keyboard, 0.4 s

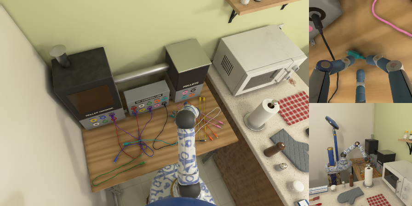R 140 1304 614, -38 88 29, 69 48 -54, 26, tips 0 -21 147, 18 10 147, -18 10 147. Base. Camera 1335, -1 87 49, 100 1 0

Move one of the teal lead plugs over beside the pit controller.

> a1 f2 w1 i1 q1 j1 x1 index -1 0 -1
